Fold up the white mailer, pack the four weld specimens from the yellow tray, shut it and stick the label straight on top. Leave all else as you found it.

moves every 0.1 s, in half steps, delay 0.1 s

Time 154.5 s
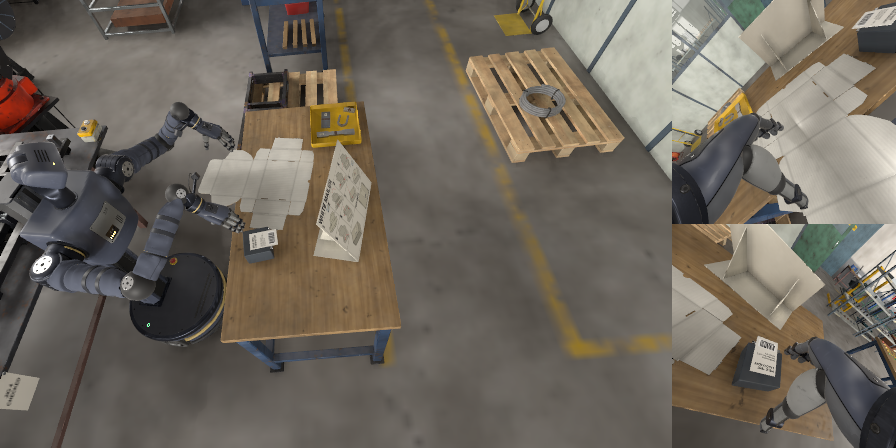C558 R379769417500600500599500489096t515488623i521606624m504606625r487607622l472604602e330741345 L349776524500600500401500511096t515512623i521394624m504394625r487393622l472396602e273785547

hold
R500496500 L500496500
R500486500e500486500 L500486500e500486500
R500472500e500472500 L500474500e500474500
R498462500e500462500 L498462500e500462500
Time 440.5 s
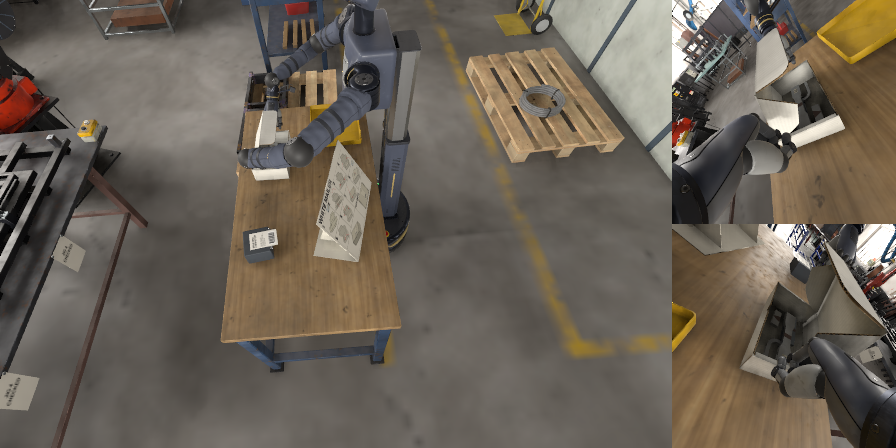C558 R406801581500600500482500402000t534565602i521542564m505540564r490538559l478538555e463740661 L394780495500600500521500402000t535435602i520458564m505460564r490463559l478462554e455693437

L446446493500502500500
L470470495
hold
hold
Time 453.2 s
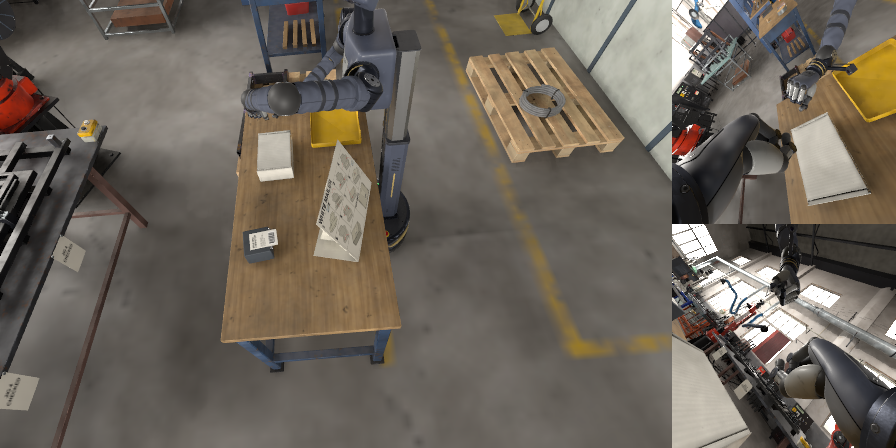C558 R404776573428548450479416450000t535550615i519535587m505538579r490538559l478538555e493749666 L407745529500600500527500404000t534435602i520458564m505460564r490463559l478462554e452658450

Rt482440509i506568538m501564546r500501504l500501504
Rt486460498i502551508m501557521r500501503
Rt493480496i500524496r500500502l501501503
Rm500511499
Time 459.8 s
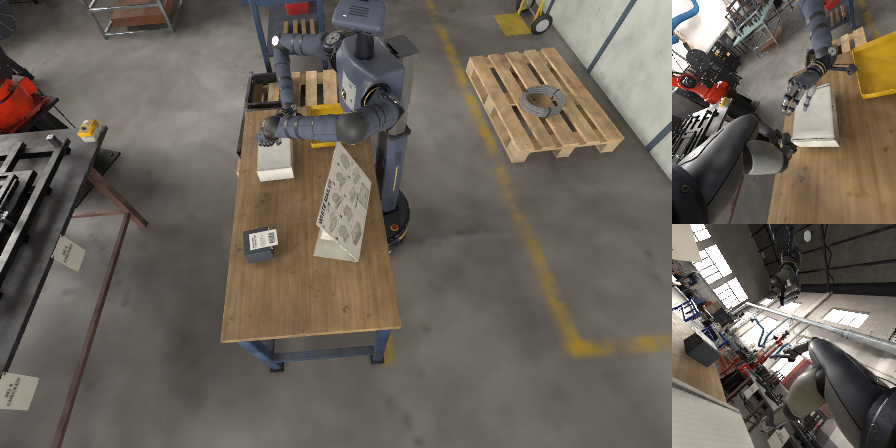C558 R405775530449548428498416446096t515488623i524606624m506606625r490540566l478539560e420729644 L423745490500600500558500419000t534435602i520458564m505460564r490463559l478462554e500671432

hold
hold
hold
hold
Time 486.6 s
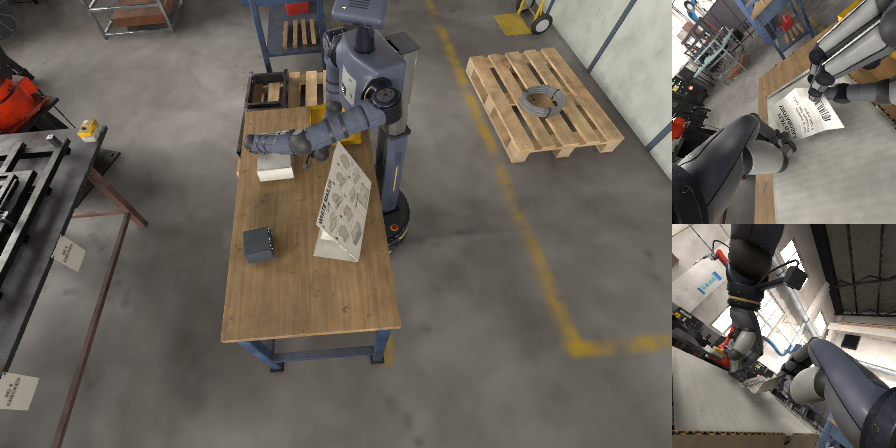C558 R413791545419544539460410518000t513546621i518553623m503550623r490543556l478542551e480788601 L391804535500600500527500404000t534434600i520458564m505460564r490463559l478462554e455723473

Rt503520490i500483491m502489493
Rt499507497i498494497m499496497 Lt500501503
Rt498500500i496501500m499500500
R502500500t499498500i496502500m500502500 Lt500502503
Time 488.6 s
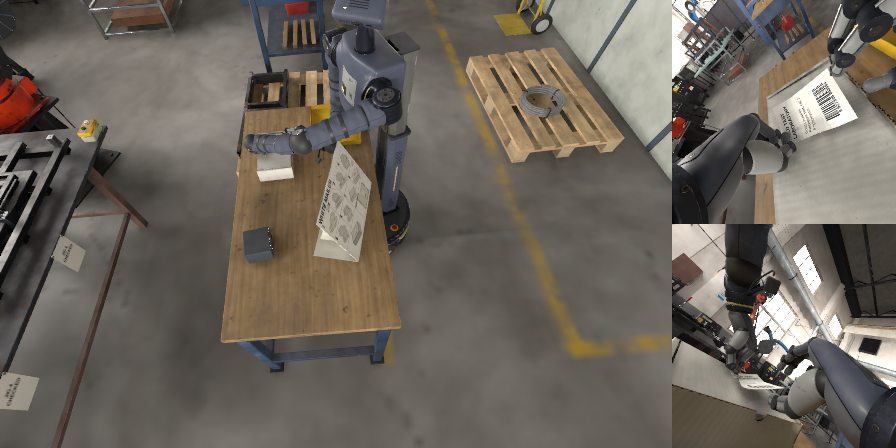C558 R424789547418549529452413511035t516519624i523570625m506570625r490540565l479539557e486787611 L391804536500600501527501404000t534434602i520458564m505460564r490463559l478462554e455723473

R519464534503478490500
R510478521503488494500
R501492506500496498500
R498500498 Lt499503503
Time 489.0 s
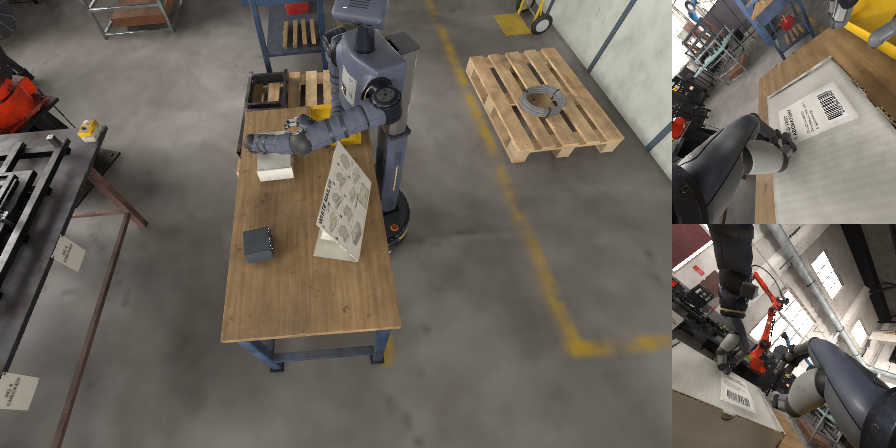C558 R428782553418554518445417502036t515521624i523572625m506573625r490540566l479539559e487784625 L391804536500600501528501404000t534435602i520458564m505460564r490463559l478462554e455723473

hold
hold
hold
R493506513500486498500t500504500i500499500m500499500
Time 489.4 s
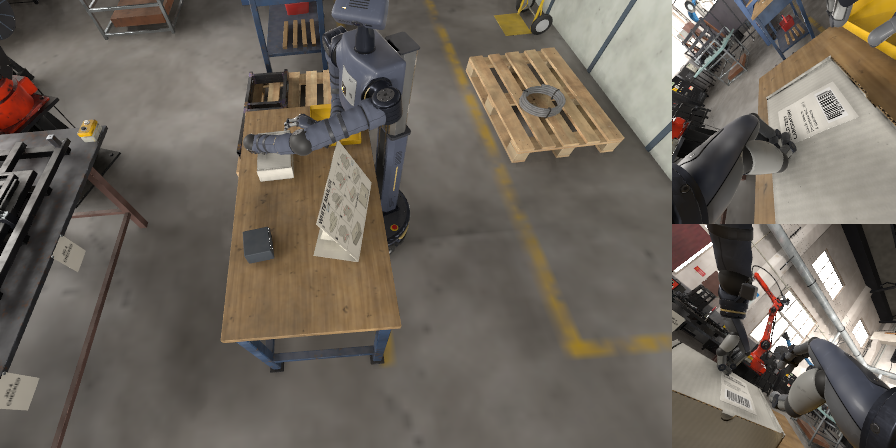C558 R428782553418554518445417502036t515521624i523572625m506573625r490540566l479539559e487784625 L391804536500600501527501404000t534435602i520458564m505460564r490463559l478462554e455723473

R485510525499472494500t501513498i500494499m500494499r500501498l500500499
R483510530499468492500t500505500i501495500m500495500r499500500l500500501 Lt500504504
R483510530499468494500t500503500i501496500m500496500r500500501
R481512528499466494500t500500501i500497501m500496501l500500501
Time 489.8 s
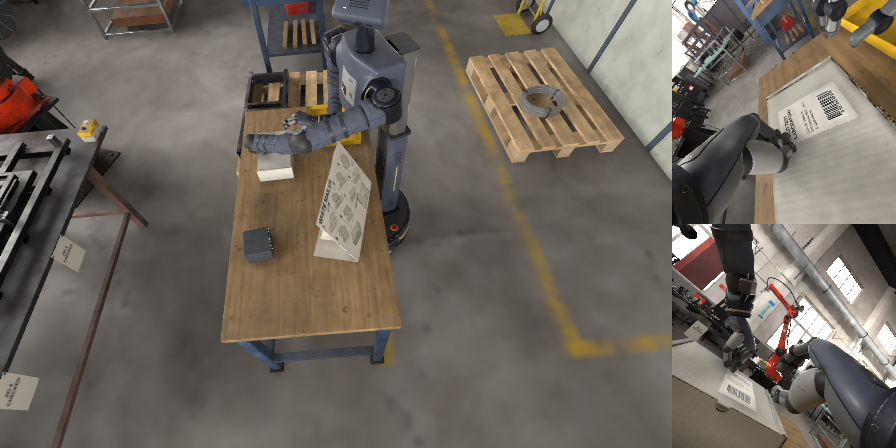C558 R425784558419558499442419490024t515528624i524568625m506568625r490540566l479539560e480775643 L391804536500600501527500404000t534435602i520458564m505460564r490463559l478462554e455723473

R481512528499466492500t500503500i499498500m500498500
R483510528499468492500t502518495i499491498m500492497r500500498l500500498
R483510528499468494500t500504500i500494500m500495500r499500500l501500500
R481510528497468494500t499501501
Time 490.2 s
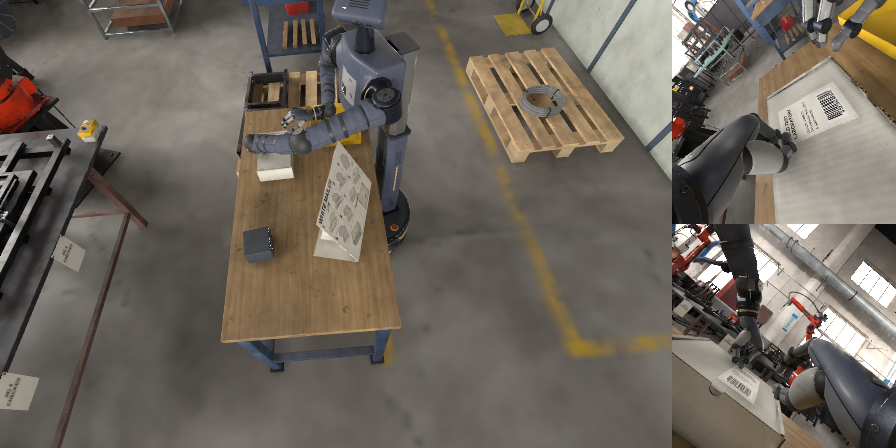C558 R422787563424562481442422478009t516538622i523562624m506562624r490540565l478539559e472763656 L391804536500600501527501404000t534435601i520458564m505460564r490463559l478462554e455723473

R481510528497466492500t499496503i500498501m500498502r500500501l500500501
R481512528499466492500t499501501i500495500m500496500
R481518526499470494500t500504500i500494500m500495500
R486534521501476494500t500506500i500494500m500495500
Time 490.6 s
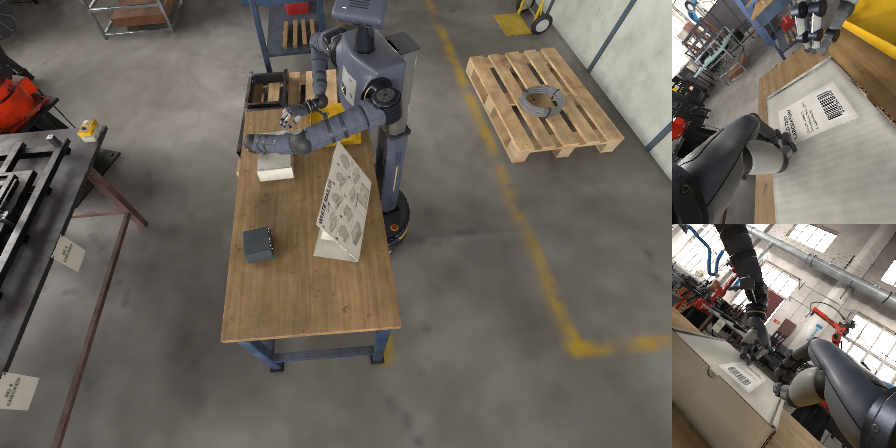C558 R419789568435565461445424464007t515536625i523557626m506558625r490540566l478539560e463744668 L391804536500600501527501404000t534435601i520458564m505460564r490463559l478462554e455723473

R490548515500484496500t500505500i500494500m500495500 Lt500503505
R493542507500492498500t500505500m500495500
R498530500t501511496i499493497m500494497r500500499l501500499
Rt503526488i496486494m499488493r500500497l501500497 L508508499
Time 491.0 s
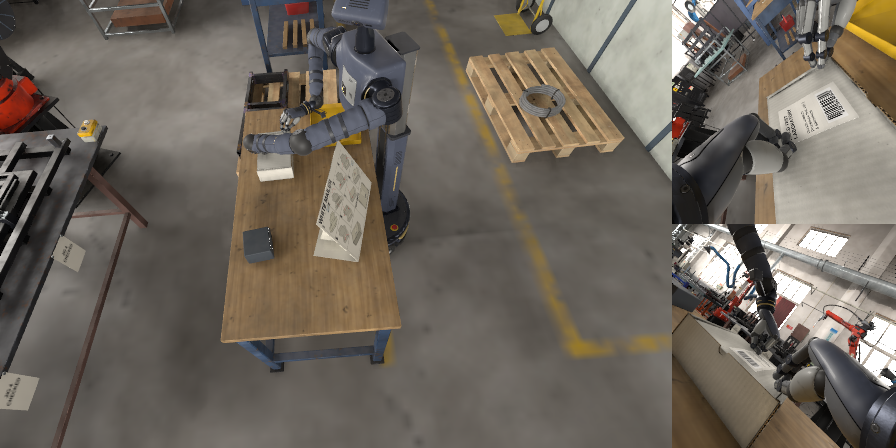C558 R417799571441567455447426459000t515542625i524551626m506552625r490540566l479539560e461740669 L391804536500600501527501404000t535434602i520458564m505460564r490463559l478462554e455723473

R500504500t504531484i496485493m499486492 L516508498
Rt503521491i497489496m499491496r500500497l501500497 L522508498498502500500t500504504e506504482
Rt502510495i500493497m500496498r500500497l501501497 L522508498e508508481
Rt501501499i502497499m501500500r500500497
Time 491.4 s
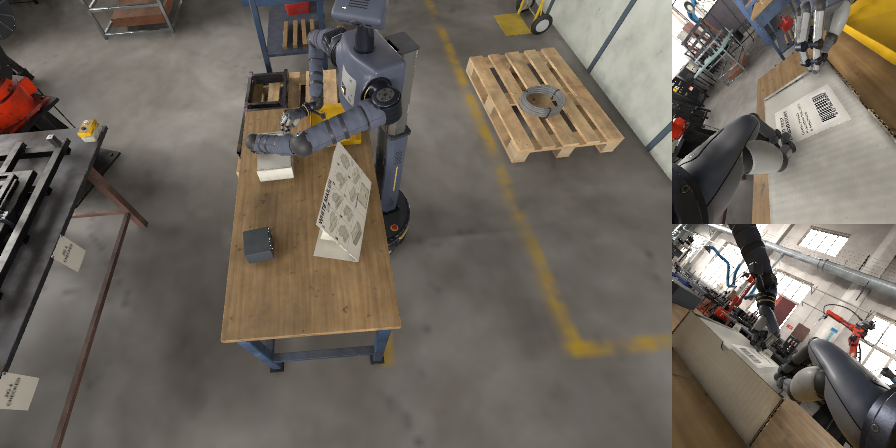C558 R417799571441567455447426459000t514546623i522551626m505550624r490540563l479539557e461740669 L394804536500600501527501404000t534434602i520458564m505460564r490463559l478462554e455723470

Rt500500499i501499499m500501500r500500497l500500498 Lt501504503
Rr500501498l500500498
Rl500501499
Rr499502500l500501500 Lt501504503
hold
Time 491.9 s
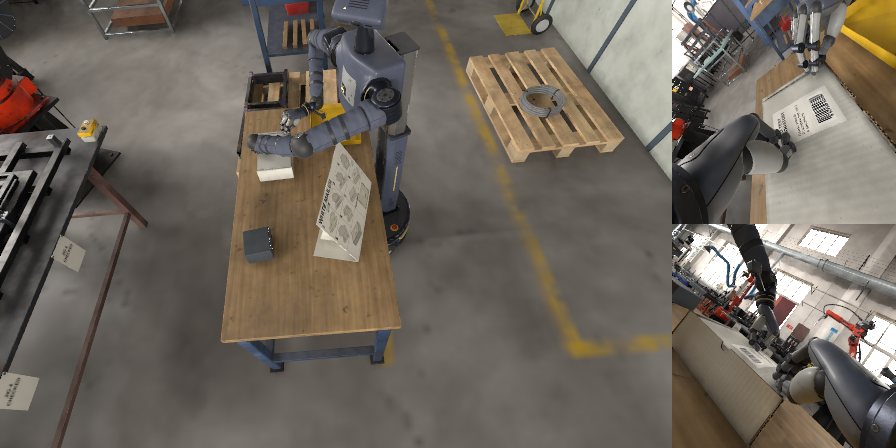C558 R417799571441567455447426459000t515543623i524551625m505552625r490541559l479541554e461740669 L394804536500600500527500404000t534435602i520458564m505460564r490463559l478462554e456723469

R500500498l500500501
Rm500499500r500500501
R500500498i499498500 L504506498t501503504
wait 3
R500502500 L524508500t502504504
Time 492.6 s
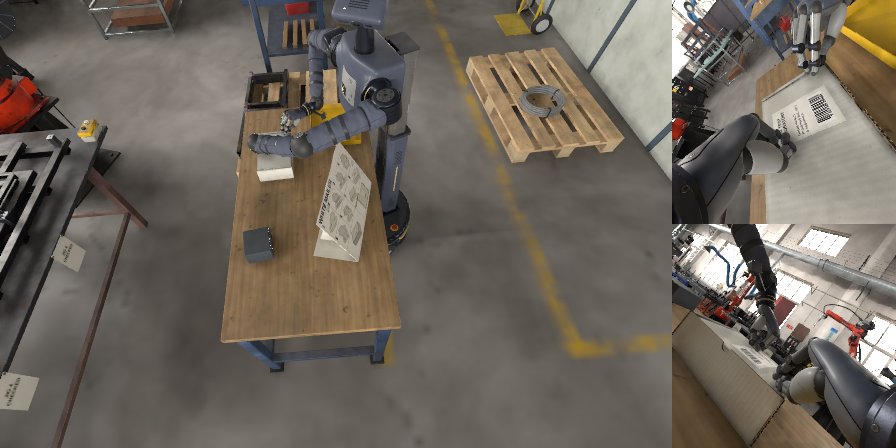C558 R417799571441567455447426459000t515543623i524551626m505551625r490541560l478541555e461741669 L395804536500600500527500404000t534435602i520458564m505460564r490463559l478462554e456723469

R500504500 L546508503
R500504500 L556508504
R500504500t501517493i497490496m500492496 L556508504
Rt504532483i495483491m499484491r500500499 L558510506
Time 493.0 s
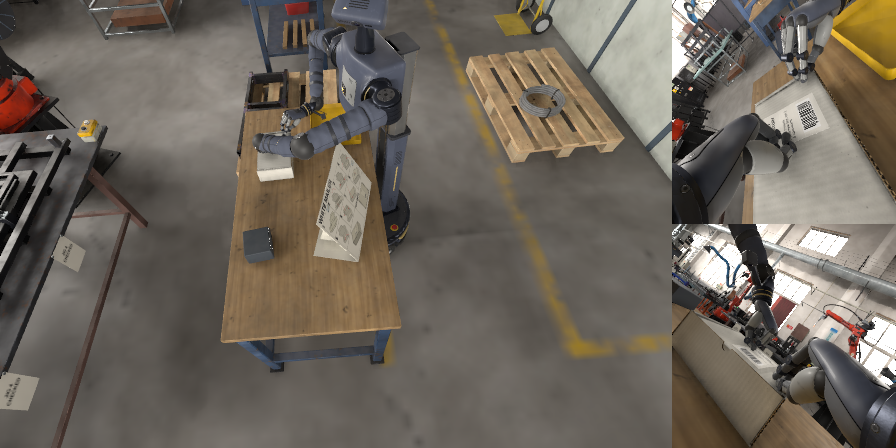C558 R417799571441567455447426459000t514544623i524551626m505551625r490541560l478541555e461741669 L403804537500600500527500404000t535435602i520458564m505460564r490463559l478462554e457718463

Rt505536478i494480489m498482488r500501497l500501498 L554510507
Rt504527485i496486493m498487492 L540508518t501503504
Rt503517490i498490495m498491495r500501497l500501498 L523508526
Rt501509495i499494498m497496498r500501497l500501498 L492508519
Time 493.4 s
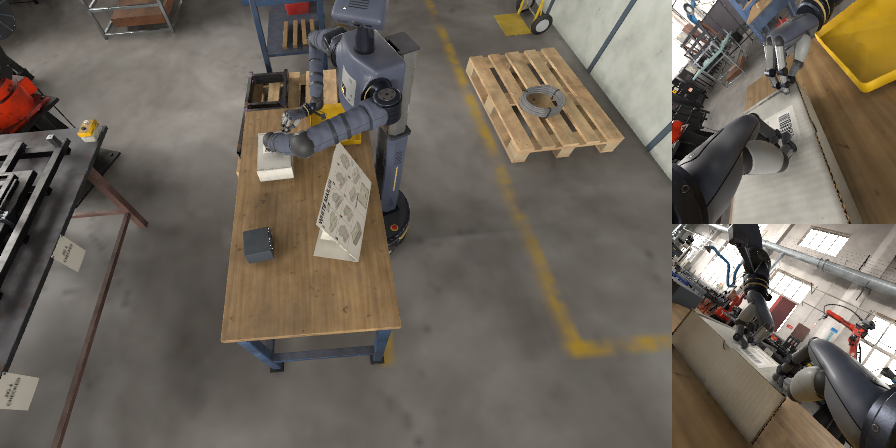C558 R417800570441567455447426459000t515548622i524549625m507550624r490542558l478541553e461741669 L412805539500600501527501404000t535435602i520458564m505460564r490463559l478462554e457714462

Rt500500498i500498499m497500500 L465506507t500503503
Rt500494501i499502501m501503502r500501498l500501498 L450506499
Rr500500501l501499500 L444506494
Rr500499503l501498502 L445506490t498503503
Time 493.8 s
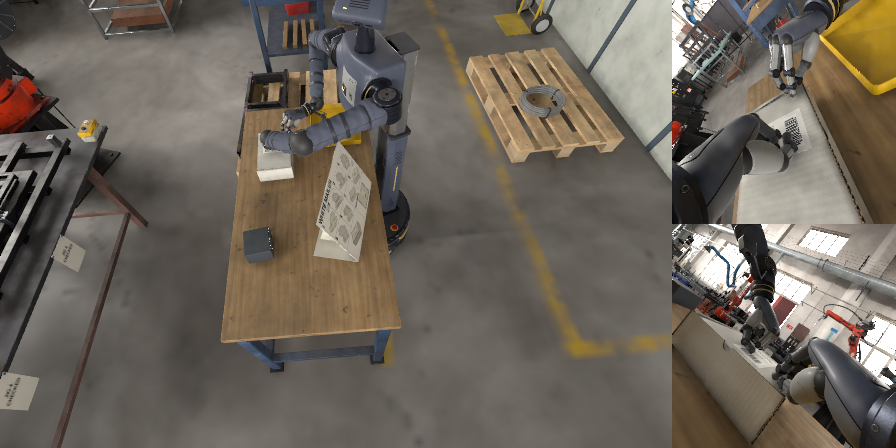C558 R417800571441567455447426459000t515546621i525551626m504550625r490543555l478543550e461741669 L405804541500600501527500404000t536435602i520458564m505460564r490463559l478462554e456719467

Rl501498503 L447504491e497536526
Rr500499503 L446504493t497503503e499540530
Ri500499500l500500502 L448506495e498538538
L459506510t498502503e498530542
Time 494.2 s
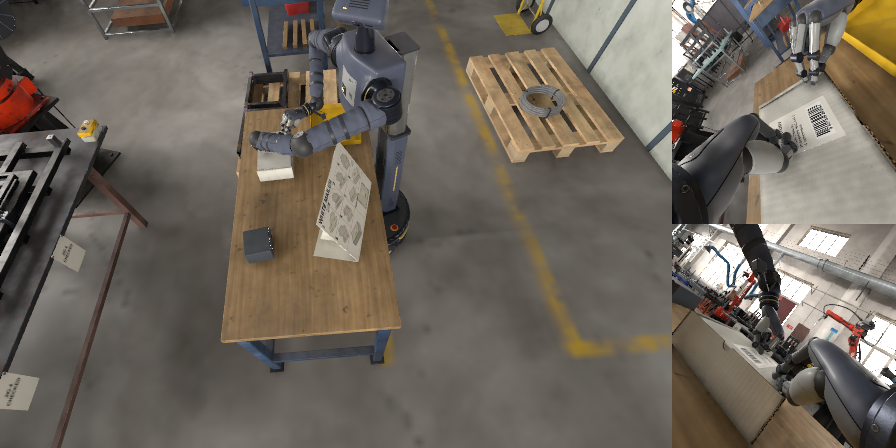C558 R417800571441567455447426459000t515545621i525551626m505552626r490542559l479540553e461741669 L394804540500600501527500404000t535435602i520458564m505460564r490463559l478462554e455727474

Rr500500501 L478506524t498502503e496526538
L508508525e503518506
L535508516e511510475
Rm500499500 L551508509t500501503e514506459
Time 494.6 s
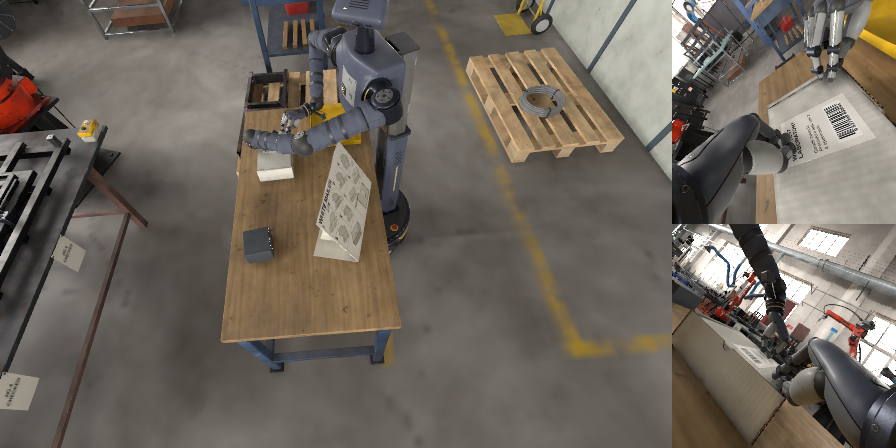C558 R417800571441567455447426459000t515545621i525551626m505552626r490542560l478541554e461741669 L391804544500600501527500404000t533435602i520458564m505460564r490463559l478462554e456730475

Rm500499499 L556508506e512500459
Ri499499499 L556508506t501502503
L556510506
Rt501500501i499499500 L556510506
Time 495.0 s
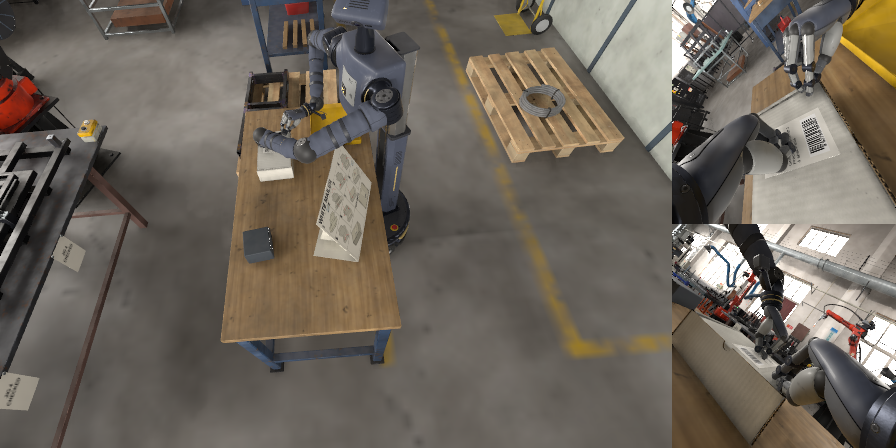C558 R417800571441567455447426459000t515545621i525551626m505551625r490542560l478541554e461741669 L401804545500600500527501404000t533434602i520458564m505460564r490463559l478462554e458730469

Rm501499500 L554508505t501502503
Ri499498500 L540508518
L519508528t501503503
L492508523t502503503
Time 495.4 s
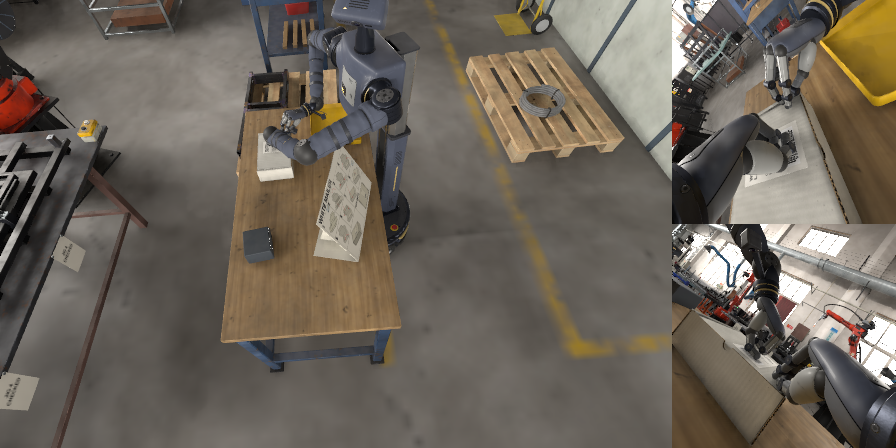C558 R417800571441567455447426459000t515545622i525552626m506552626r490542560l478541554e461741669 L411804548500600500527501404000t534434602i520458564m505460564r490463559l478462554e458726465

Rm500499499 L469506509
L458506500t500502502
L452506493e500524524
L453506491t498502502e501532526
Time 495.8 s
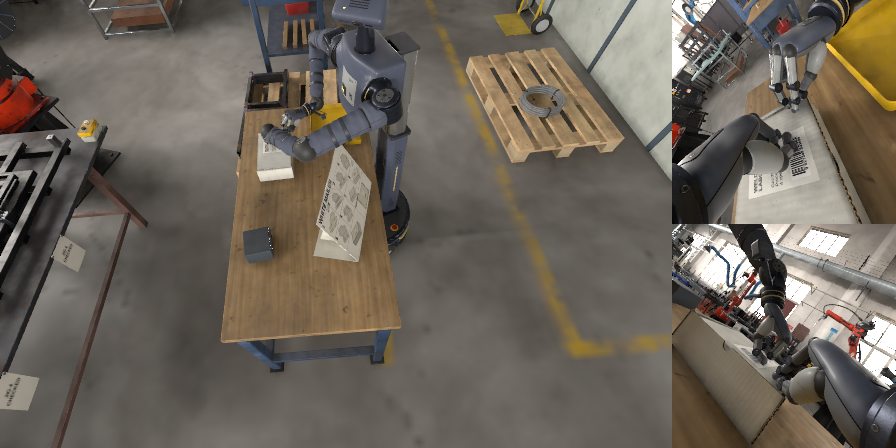C558 R417800571441567455447426459000t515545622i525551626m506552625r490542560l478541554e461741669 L405804551500600500527500404000t536435602i520458564m505460564r490463559l478462554e457730471

L452506493e503532530
L452504493t498502503e501526534
L453504491e496516538
L452504493
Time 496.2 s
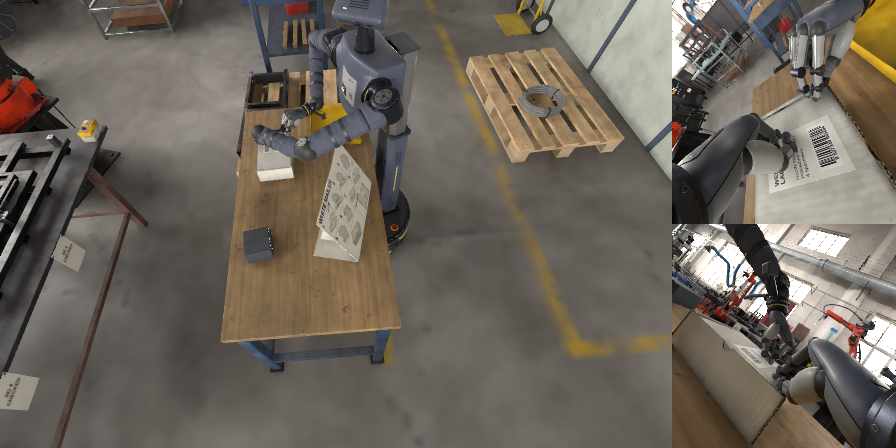C558 R417800571441567455447426459000t515545622i525551626m506552625r490542560l478541554e461741669 L395804550500600501527501404000t535435601i520458564m505460564r490463559l478462554e457735478

L456504494t498502503
L472506495
hold
Rt500499499m500498499
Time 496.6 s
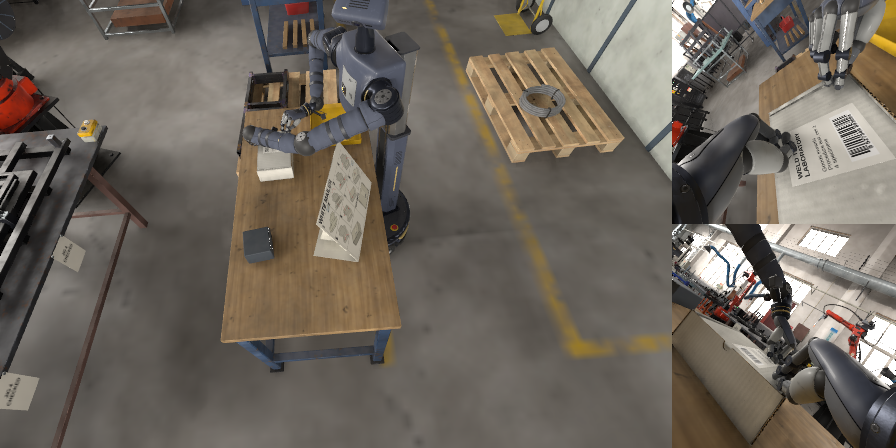C558 R417800571441567455447426459000t515545622i525551626m506552625r490542560l478541554e461741669 L388804549500600501527500404000t535435601i520458564m505460564r490463559l478462554e456736484

Lt498502503
Ri500499500
hold
R498492500t500499501i501500500m500499500r500500501l501499501 L501482492
R500474500t500495501i501505501m500502500r500500502l500500502 L504440482
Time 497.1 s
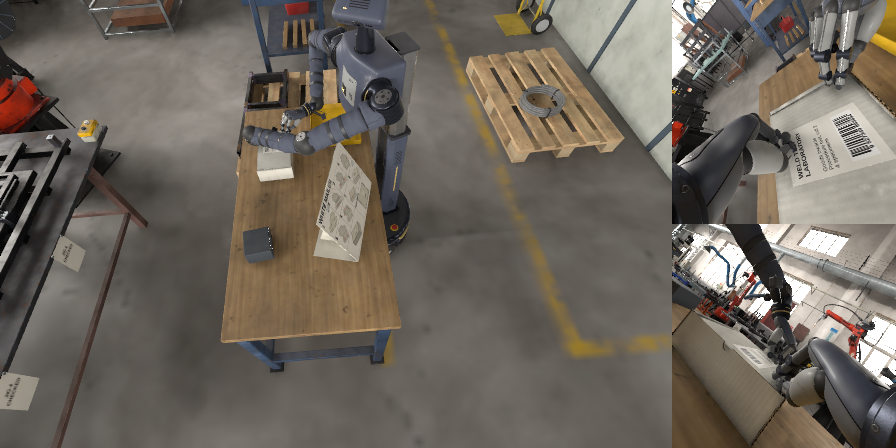C558 R417799571441567455447426459000t515544621i525551626m506551625r490542560l478541554e461741669 L388804549500600500527500404000t534435602i520458564m505460564r490463559l478462554e456736484

R502460502t500490502i501508501m500507501r500500503l500500503 L516418461t500499500
R503456508500498500500t499489501i500509500m500508500r499500503l500500503 L533430433t501498498
R505458515500496500500t499489501i500511500m500510500r500500502 L545448414
R506464521502496498500t500494501i499506500r500500502 L547456408
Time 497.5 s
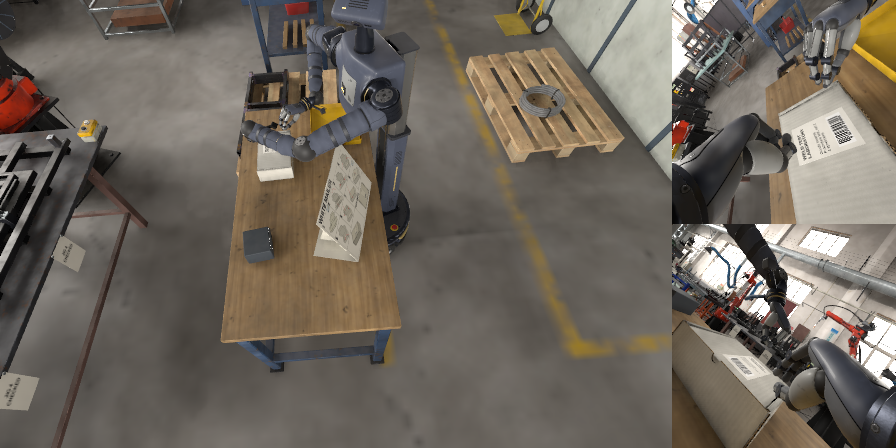C558 R418791572442567455448426458009t515534623i526559626m506558625r490542564l478540558e459735671 L393789538499600500527500404000t534436603i520458564m505460564r490463559l478462554e457727469

R507468527502496496500t500494501i499506500m500507500l500499501 L546458406
R509470531502494498500i499503499r500499501 L546458406t500499499
R511470531502494498500t500494500i499506499m500506500r500499501 L545460408
R511470531502496498500l501500501 L545458408
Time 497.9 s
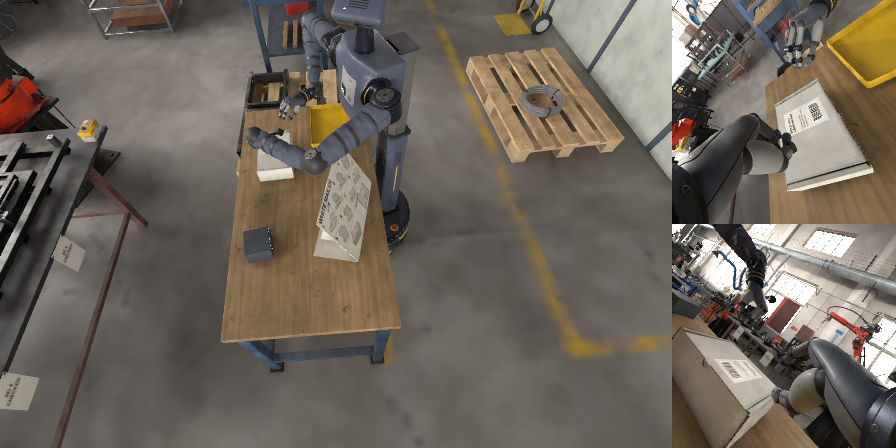C558 R420783579445569453448428454025t515527624i524567626m506566625r490541565l478539559e455716674 L404778515499600500527500404000t535435603i520458564m505460564r490463559l478462554e470720443

R509472529502494498500t500494501i499506500m500506500 L546458406
R507472529502494496500 L546460406500502498500
R509472531502494496500t500494501i500506500m500507500 L545460408
R511470533502494498500 L543462412
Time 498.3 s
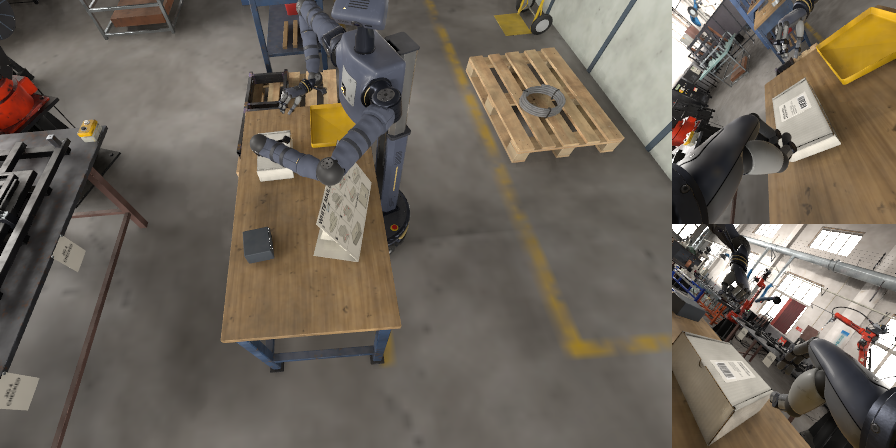C558 R422777586449571452448430451038t515520625i523573626m506573625r490541566l479539560e451700673 L414769495499600500526500404000t535435603i520458564m505460564r490463559l478462554e484716429

R509470533502496498500t500494500i500506500m500506500 L533472435
R507472531502496498500 L515488471
R507472531502494498500t500494500i500505500m500505500 L501496494
R507472533502494496500i500504500m500505500
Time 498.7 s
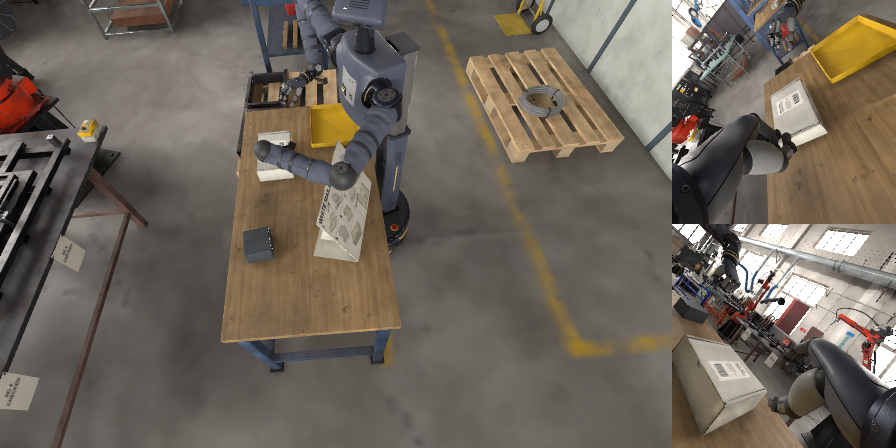C558 R424771592451573452449431448049t514515625i524579626m506579625r490541566l479539560e449688670 L418766486500600500526500404000t535435603i520458564m505460564r490463559l478462554e491714425

R507476529t501495500i500505500m500505500
R508482521500496498500
R505488511
R502494504
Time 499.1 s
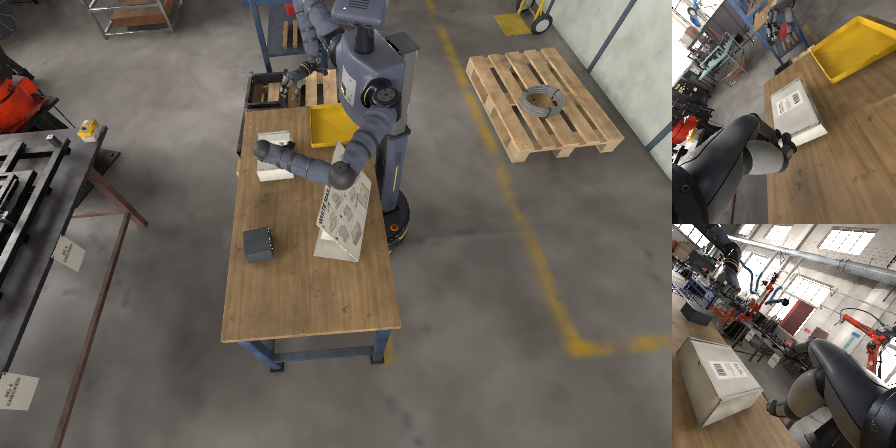C558 R426766597454574451450433445059t515510625i524584626m506584625r490541566l479539560e448676665 L418765486500600500526500403000t535435603i520458564m505460564r490463559l478462554e490714425

hold
hold
hold
R500500500
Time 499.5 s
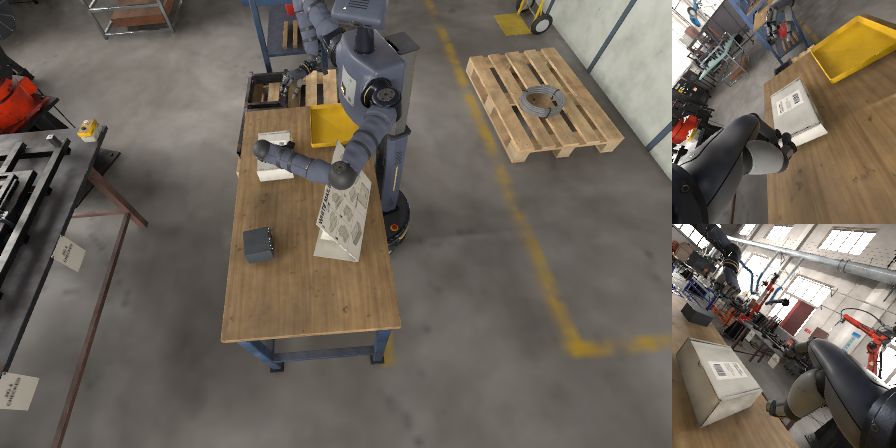C558 R426766598454574451450433446059t515510625i524584626m506584625r490541566l479539560e448675665 L418765486500600500526500403000t535435603i520458564m505460564r490463559l478462554e490714425

hold
hold
hold
hold
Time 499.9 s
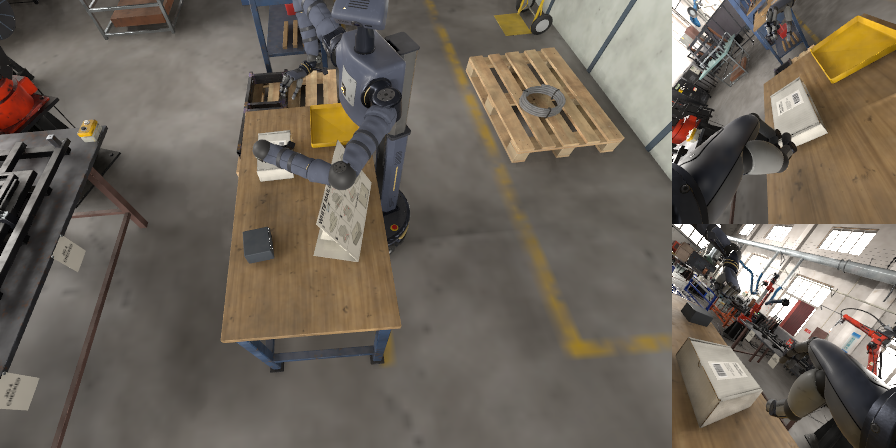C558 R426766598454574451450433446059t515510625i524584626m506584625r490541566l479539560e448675665 L418765486500600500526500403000t535435603i520458564m505460564r490463559l478462554e490714425

hold
hold
hold
hold
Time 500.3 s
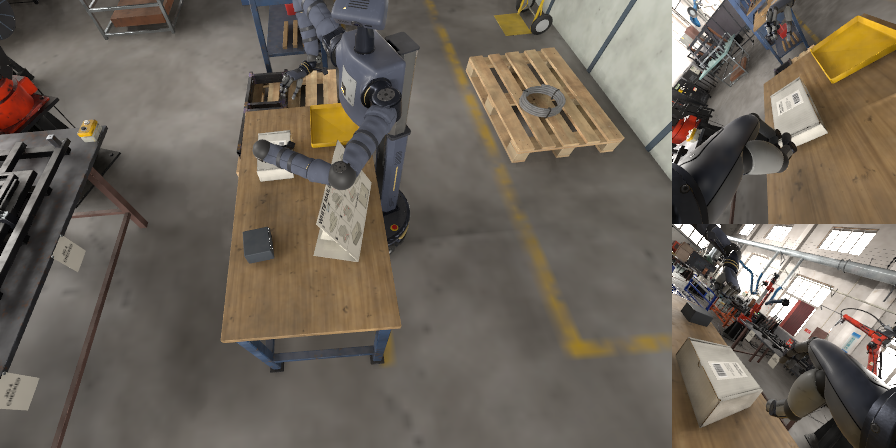C558 R426766598454574451450433446059t515510625i524584626m506584625r490541566l479539560e448675665 L418765486500600500526500403000t535435603i520458564m505460564r490463559l478462554e490714425

done
